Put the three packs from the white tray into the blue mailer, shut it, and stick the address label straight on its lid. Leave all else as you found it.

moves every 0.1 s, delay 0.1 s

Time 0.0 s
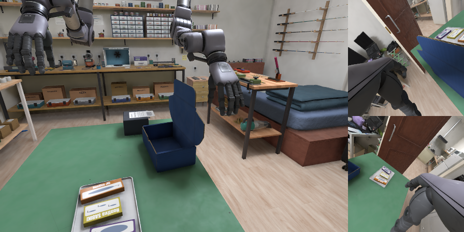C521 R406515386500600500524500403096t515488623i526605624m505606625r484606622l460602603e391492486 L532548398500600500476500597096t515512623i526395624m505394625r484394622l460398603e504486498

hold
B500499502
B501497509
B503494518
B504491528
B505488536
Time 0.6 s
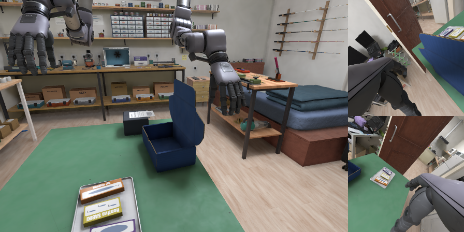C521 R409516384500600500527500404096t515488623i526605624m505606625r484606622l460602603e391492484 L534548400500600500473500596096t515512623i526395624m505394625r484394622l460398603e503486498

B506485544
B508482551
B509480559
B510478564
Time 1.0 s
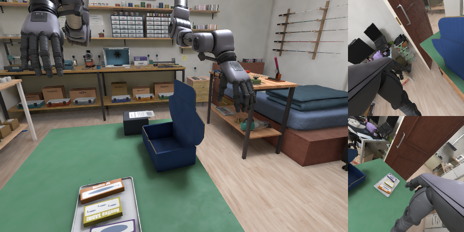C521 R423516375500600500539500408096t515488623i526605624m505606625r484606622l460602603e393492472 L545548406500600500461500592096t515512623i526395624m505394625r484394622l460398603e502486501

B511476570
B512475574
B513474578
B513473581
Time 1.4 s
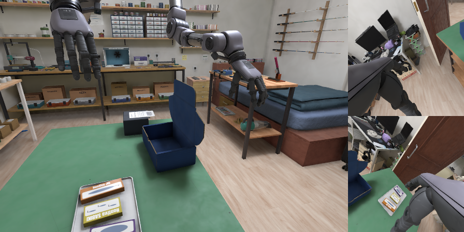C521 R448515365500600500557500418096t515488623i526605624m505606625r484606622l460602603e399492453 L561548420500600500443500582096t515512623i526395624m505394625r484394622l460398603e500486504

B513472583
B513473582
B513473582
B513474579
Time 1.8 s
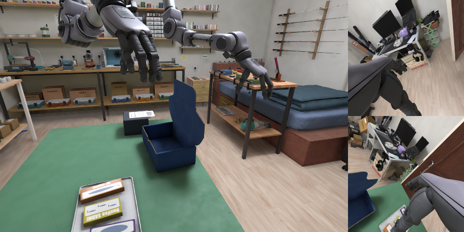C521 R480516359500600500575500434096t515488623i526605624m505606625r484606622l460602603e411492432 L576548441500600500425500566096t515512623i526395624m505394625r484394622l460398603e496486507

B512474577
B511475573
B511477568
B510478565
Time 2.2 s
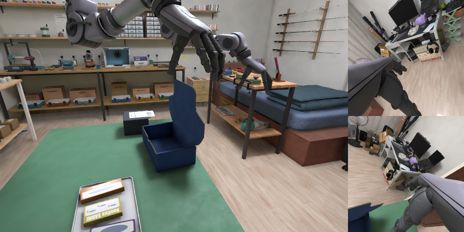C521 R511515361500600500588500453096t515488623i526605624m505606625r484606622l460602603e426492417 L585548463500600500412500547096t515512623i526395624m505394625r484394622l460398603e492486508

B509481557
B508483551
B506486543
B505488535
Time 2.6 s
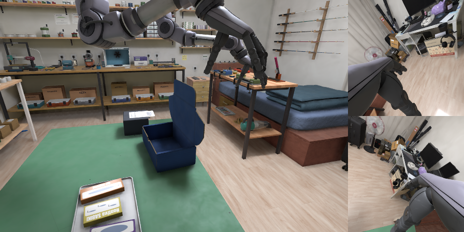C521 R534516368500600500595500470096t515488623i526605624m505606625r484606622l460602603e441492407 L589548481500600500405500530096t515512623i526395624m505394625r484394622l460398603e489486509

B504491526
B502494517
B501497509
hold
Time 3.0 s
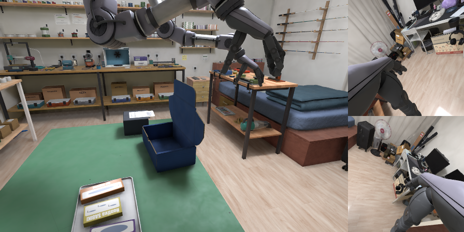C521 R544515372500600500598500478096t515488623i526605624m505606625r484606622l460602603e448492404 L589548490500600500402500522096t515512623i526395624m505394625r484394622l460398603e487486509

hold
hold
hold
hold
R490506496500503500500t500502501i500498501m500498500r500498500l500498501
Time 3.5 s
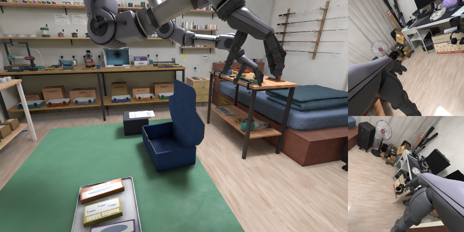C521 R544515373500600500598500479096t515488623i526605624m505606625r484606622l460602603e448492403 L589548490500600500402500522096t515512623i526395624m505394625r484394622l460398603e487486509

R479513491500507501500t500505501i499495501m500494500r501494500l501496502
R468519487500511501500t500509501i499491501m500491500r501491500l501494503
R462522485500514501500t500510501i499490500m500489500r501490500l501494503
R458525485500515501500t500511500i499490500m500489500r501490500l501494503
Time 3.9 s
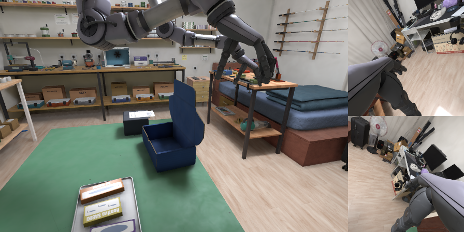C521 R538519370499600500596501472095t515492624i525601626m505602625r484602622l461599605e439493401 L589548490500600500402500522096t515512623i526395624m505394625r484394622l460398603e487486509

R457526485499514501500t500510500i499490500m500489500r501490500l502493503
R455527485499514501500t500511500i499490500m500489500r501489500l502492502
R455527486500514500500t500511500i499490500m500489500r501489500l502491501
R457526487500514500500t500511500i499490500m500489500r501489500l502490500
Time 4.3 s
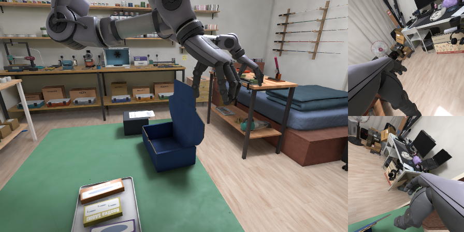C521 R517531363498600500586502449065t515507625i524586626m505587625r486587622l463589609e420491398 L589548490500600500402500522096t515512623i526395624m505394625r484394622l460398603e487486509

R457526487499513500500t500509500i500495500m500495500r500495500l502490500
R457527487499512500500t500502500i500495500m500495500r500495500l501495500
R456527487499512500500t500502500i500497500l501496500
R456527487500512500500m500498500
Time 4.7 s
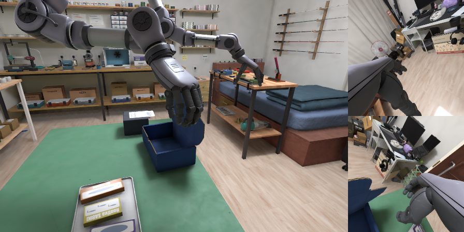C521 R499543357498600500575501433045t515517625i523577626m505577625r487577622l466577609e403486396 L589548490500600500402500522096t515512623i526395624m505394625r484394622l460398603e487486509

R456527487500512500500t500507499i500495499m500498499
R457526487499510499500t500502500i500499500m500499500
R456527487499510499500
R456526488500510500500
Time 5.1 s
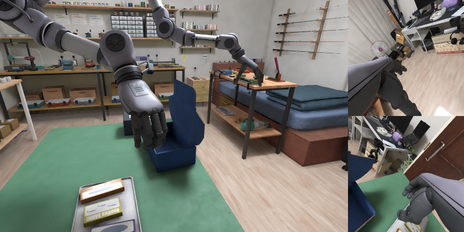C521 R480554351499600499562500422037t515521624i523573625m505574625r487575622l466575609e391480394 L589548490500600500402500522096t515512623i526395624m505394625r484394622l460398603e487486509

R456525487500509500500t500499500
R457524487500508499500
R460524488500508499500
R469525491500507500500
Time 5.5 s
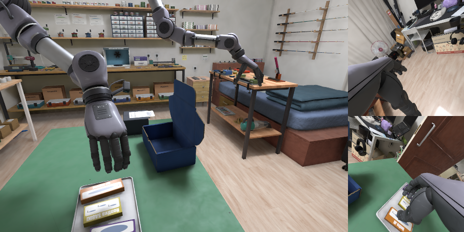C521 R461565345500600500551500414039t515520624i523574626m505574625r487575622l466575609e384475393 L589548490500600500402500522096t515512623i526395624m505394625r484394622l460398603e487486509

R479524494500504500500
R490520497500502500500
R496515499
R501507500
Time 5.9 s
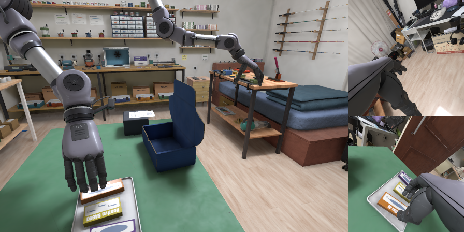C521 R450576342500600500545500411039t515520624i523574626m505574625r487575622l466575609e385476395 L589548490500600500402500521096t515512623i526395624m505394625r484394622l460398603e487486509

hold
R500500500
hold
Rt500499500i500502500m500502500r500501500l500501500
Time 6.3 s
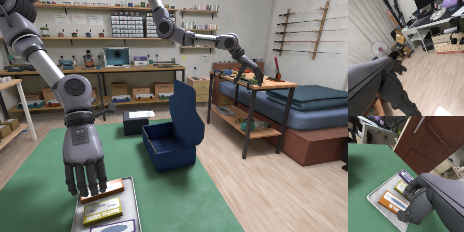C521 R451577342500600500545500411039t515520624i523574626m505574625r487575622l466575609e386477396 L589548490500600500402500522096t515512623i526395624m505394625r484394622l460398603e487486509

R500502500t500498500
R500505499
R500506499t500499500
R500505499
R500505500
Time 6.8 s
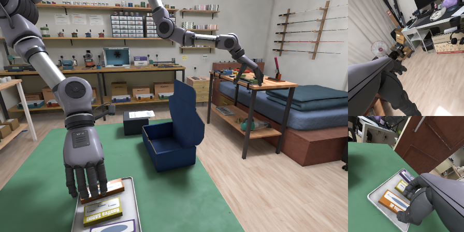C521 R451579342500600500545500411043t515518624i523576626m505576625r487576622l466576609e387478397 L589548490500600500402500522096t515512623i526395624m505394625r484394622l460398603e487486509

R500506500
R500506500
R500505500
R500505500
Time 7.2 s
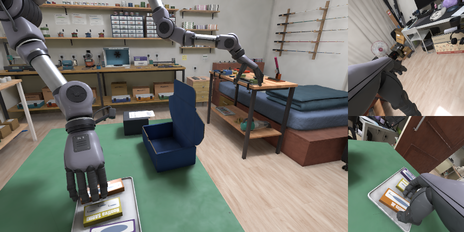C521 R451582342500600500545500411043t515518624i523576626m505576625r487576622l466576609e389480397 L589548490500600500402500522096t515512623i526395624m505394625r484394622l460398603e487486509

R500505500
R500506500
R500506500
R500506500
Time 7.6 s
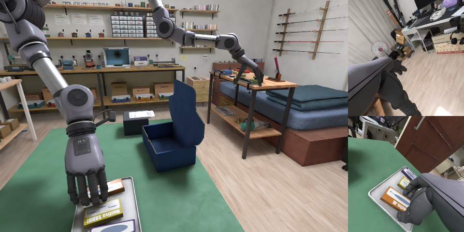C521 R451584342500600500545500411043t515518624i523576626m505576625r487576622l466576609e391481398 L589548490500600500402500522096t515512623i526395624m505394625r484394622l460398603e487486509

R500500501
hold
hold
hold
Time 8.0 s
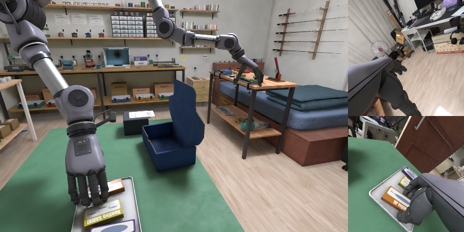C521 R451584342500600500545500411043t515518624i523576626m505576625r487576622l466576609e391481398 L589548490500600500402500521096t515512623i526395624m505394625r484394622l460398603e487486509

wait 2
Rt500503500i500497500m500497500r500497500l501497500
Rt500505500i499494500m500495500r500495500l501495500
R499499500t500505500r500495500l501495500
Rt500505500i499494500m500495500r500495500l501495500
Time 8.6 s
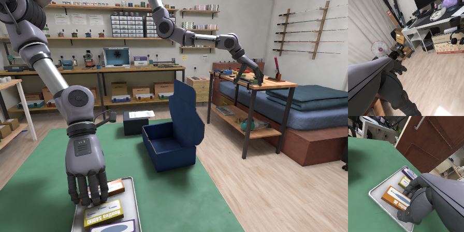C521 R451584342500600500545500411037t515520624i523572626m505572625r487573622l467572609e391481398 L589548490500600500402500522096t515512623i526395624m505394625r484394622l460398603e487486509

R500500500t500499500i500499500m500495500r500495500l501495500
Rt500504499i500497499m500500499r500497500l501495500
Rt500510498i500496499m500500499r500499500
Rt501515497i500494498r500499500
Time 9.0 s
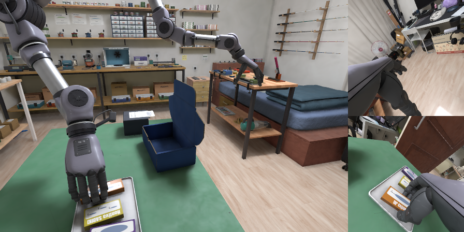C521 R451584342500600500545500411035t515519625i523570625m505570625r487569622l468567609e391481398 L589548490500600500402500522096t515512623i526395624m505394625r484394622l460398603e487486509

Rm500498500r500498499
Ri499493499
hold
Rm500497499r500498499
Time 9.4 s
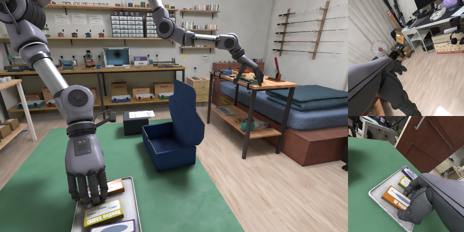C521 R451584342500600500545500411034t515522624i523570626m505571625r487570622l468566609e391481398 L589548490500600500402500522096t515512623i526395624m505394625r484394622l460398603e487486509

hold
R500497500
R500491500
R501484501500499500500
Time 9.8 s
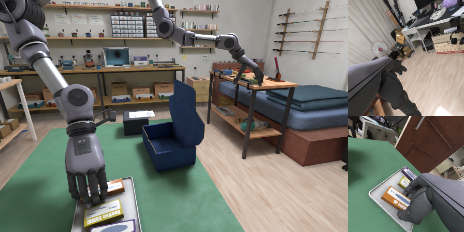C521 R451583342500600500545500411034t515522624i523570626m505571625r487570622l468566609e390481398 L589548490500600500402500522096t515512623i526395624m505394625r484394622l460398603e487486509

R503479504500497500500
R506476509501493500500
R511477516502489500500
R516479522502485500500
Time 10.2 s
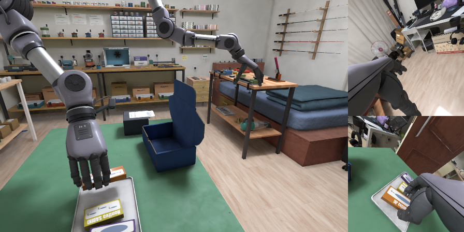C521 R453574345500600501551501414034t515522624i523570626m505571625r487570621l468566609e384476396 L589548490500600500402500522096t515512623i526395624m505394625r484394622l460398603e487486509

R519482526502483499500
R520484526501482499500
R520486527501482500500
R520488527501482500500
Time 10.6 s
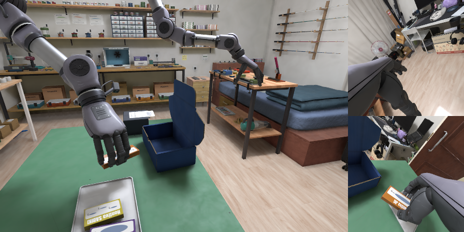C521 R461566356500600502571502430034t515522624i523570626m505571625r487570621l468566609e380473396 L589548490500600500402500522096t515512623i526395624m505394625r484394622l460398603e487486509

R520490527501482500500
R520493527500482500500
R522495527499481500500
R522496527499481500500
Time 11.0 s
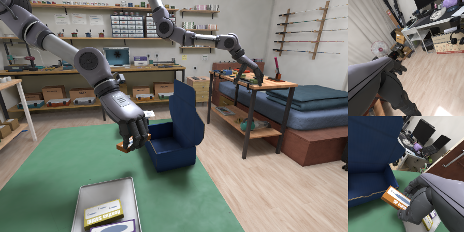C521 R469562368499600502587502451034t515522624i523570626m505571625r487570621l468566609e380475401 L589548490500600500402500522096t515512623i526395624m505394625r484394622l460398603e487486509

R522498526500482500500
R522500526500482499500t500512498r500499500
R523502526499481499500
R522503526499482499500
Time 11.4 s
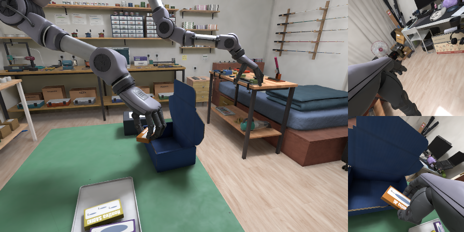C521 R479562380499600501597501477034t515522624i523570626m505571625r487570622l468566609e385480407 L589548490500600500402500521096t515512623i526395624m505394625r484394622l460398603e487486509

R520503524500485499500
R516502520500487500500
R512501514500490500500
R508501509500494499500
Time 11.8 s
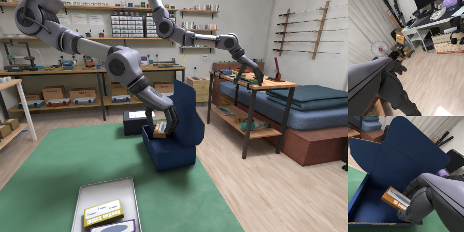C521 R487563389500600500600500498034t515522624i523570626m505571625r487571622l468566609e391485413 L589548490500600500402500521096t515512623i526395624m505394625r484394622l460398603e487486509

hold
hold
R500500499501500500500
hold
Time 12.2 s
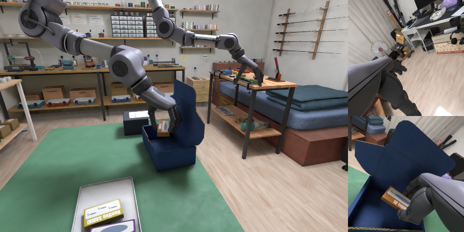C521 R488563391501600500600499502034t515522624i523570626m505571625r487571622l468566609e393487415 L589548490500600500402500522096t515512623i526395624m505394625r484394622l460398603e487486509

hold
R499509500
R499520500
R500529500
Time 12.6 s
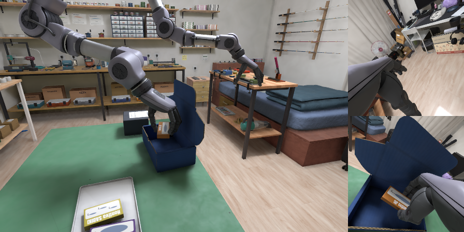C521 R488566391500600501600500502034t515522624i523570626m505571625r487571622l468566609e393487414 L589548490500600500402500522096t515512623i526395624m505394625r484394622l460398603e487486509

R501534500
R500533501t502512498
R500526500
R500518500
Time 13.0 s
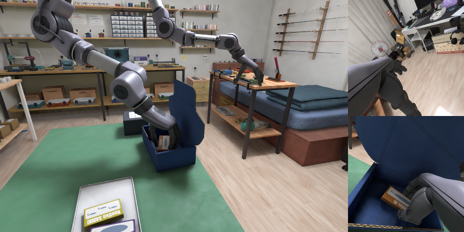C521 R488580391501600501600499502034t515522624i523570626m505571625r487571622l468566609e400490416 L589548490500600500402500521096t515512623i526395624m505394625r484394622l460398603e487486509

R500510500
R499505500
hold
hold
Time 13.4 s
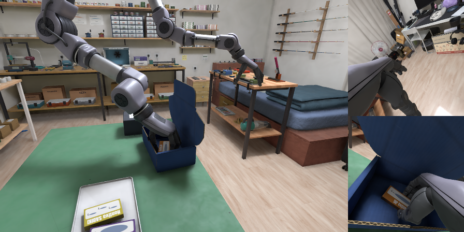C521 R488584391501600501600499502034t515522624i523570626m505571625r487571622l468566609e403491417 L589548490500600500402500522096t515512623i526395624m505394625r484394622l460398603e487486509

hold
Rt500506499i500496499m500499500r500499500
R500499500t499500500i500499500m500499500r500500501
Rt500499500i500501500m500501500r500501500l500501500
Ri500501500
Rt501500500i500501500m500502500r500502499l500502500
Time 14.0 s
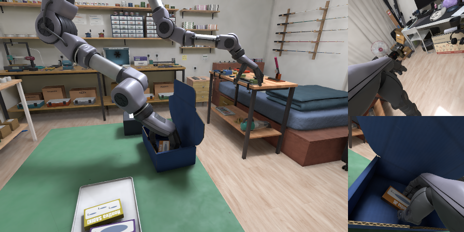C521 R488584391501600501600499502036t515520625i523571626m505571625r487571622l468566609e403491417 L589548490500600500402500522096t515512623i526395624m505394625r484394622l460398603e487486509

Rt500499500i500501500l500502500
Rt500497500i500503500m500504500r500504500l499504500
Rm500502500
Rt500499500i500504500l499505500
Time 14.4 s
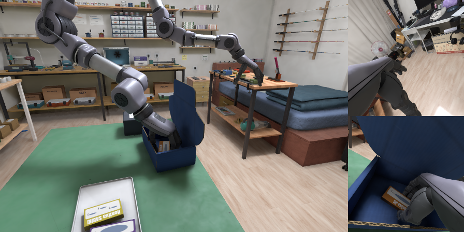C521 R488584391501600501600499502039t515519625i523573626m505574625r487573622l467568609e403491417 L589548490500600500402500522096t515512623i526395624m505394625r484394622l460398603e487486509

Ri500502500l499506500
Rt500501500
Rm500501500
Ri500499499
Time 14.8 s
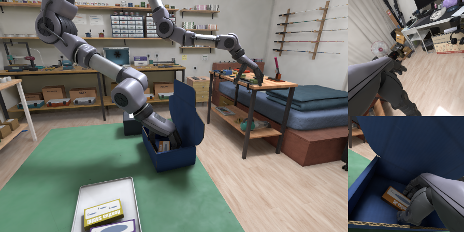C521 R488584391501600501600499502043t515518625i523576626m505575625r487576622l466575609e403491417 L589548490500600500402500522096t515512623i526395624m505394625r484394622l460398603e487486509

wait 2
R500498500i500501500l500501500
R500490500t500496500i500504500m500503500r500504500l499504500
R500480500t500495500i501506500m500505500r500505500l499505500
R500470499l499504500
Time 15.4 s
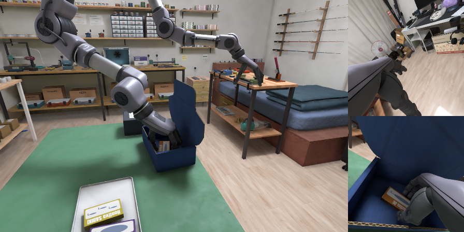C521 R488582391501600501600499502044t515518625i523576625m505576625r487576622l466577609e402491417 L589548490500600500402500522096t515512623i526395624m505394625r484394622l460398603e487486509

R499464498500501500500i500502500
R496466493500504500500r500501500
R493475486500508501500
R489484476501512501500
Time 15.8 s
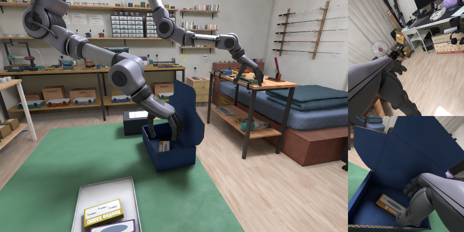C521 R488570390501600500600499501052t515513625i524581625m505581625r486580622l465581609e394487414 L589548490500600500402500522096t515512623i526395624m505394625r484394622l460398603e487486509

R486491469501516500500
R484496466500517500500
R484499467500518500500
R484500466500518500500
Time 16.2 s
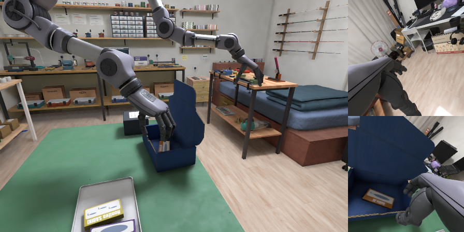C521 R482563378500600501598500478052t515513625i524580625m505581625r486581622l465581609e388482406 L589548490500600500402500522096t515512623i526395624m505394625r484394622l460398603e487486509

R484501466499518501500
R484503467499518501500
R484505468500518500500
R484506467500519500500
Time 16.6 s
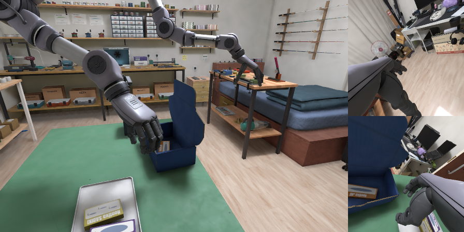C521 R476563365499600501590501456052t515513625i524580625m505581625r486581622l465581609e386478398 L589548490500600500402500522096t515512623i526395624m505394625r484394622l460398603e487486509

R485507468499518501500
R485508469499518501500
R484508469499519500500
R483508469499519500500
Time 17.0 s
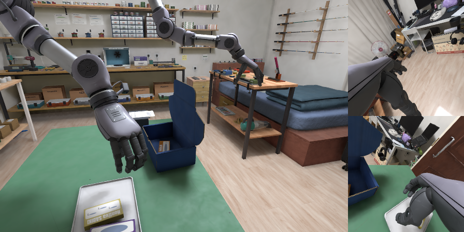C521 R468567349499600501572502431052t515513625i524580625m505581625r486581622l465581609e387476393 L589548490500600500402500522096t515512623i526395624m505394625r484394622l460398603e487486509

R483508470499518500500
R484508471499517500500
R485509473499516500500
R489512479500513499500
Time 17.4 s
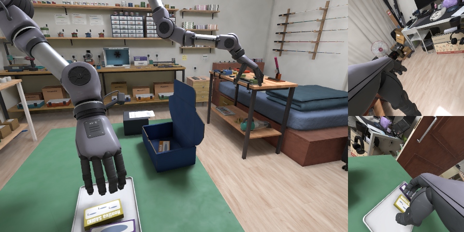C521 R461570336500600501551501414052t515513625i524580625m505581625r486581622l465581609e389476389 L589548490500600500402500522096t515512623i526395624m505394625r484394622l460398603e487486509

R492515487500509499500
R496516494
R499514498
R500508500
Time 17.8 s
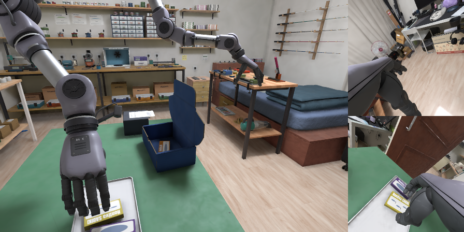C521 R457576329501600501538501408052t515513625i524580625m505581625r486581622l465581609e394479389 L589548490500600500402500521096t515512623i526395624m505394625r484394622l460398603e487486509

R500502500
hold
hold
R508500501500499500500
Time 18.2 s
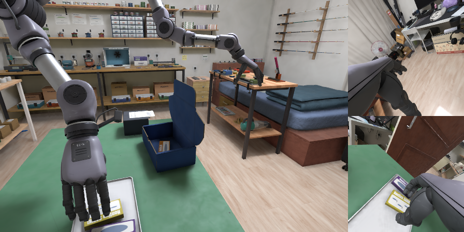C521 R457578329501600501538500408052t515513625i524580625m505581625r486581622l465581609e396480390 L589548490500600500402500522096t515512623i526395624m505394625r484394622l460398603e487486509

R515500501500498500500
R512500501500498500500
R504500501
hold
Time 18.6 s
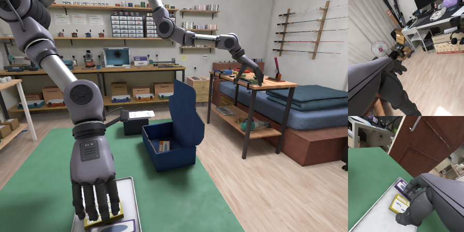C521 R462578329501600501540500409052t515513625i524580625m505581625r486581622l465581609e398482391 L589548490500600500402500521096t515512623i526395624m505394625r484394622l460398603e487486509

hold
hold
R500502500
R500504500
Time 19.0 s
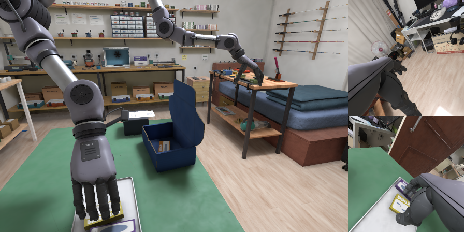C521 R462578329501600501541500409052t515513625i524580625m505581625r486581622l465581609e398482391 L589548490500600500402500522096t515512623i526395624m505394625r484394622l460398603e487486509

R500505500
R500506500
R500506500
R500505500
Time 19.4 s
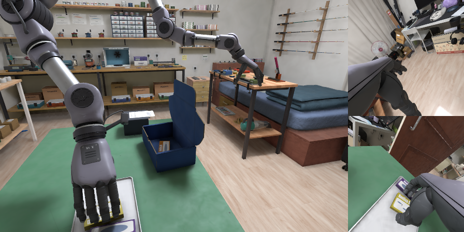C521 R462580329501600501541500409052t515513625i524580625m505581625r486581622l465581609e400483391 L589548490500600500402500522096t515512623i526395624m505394625r484394622l460398603e487486509

R500505500
R500505500
R500505500
R500505500
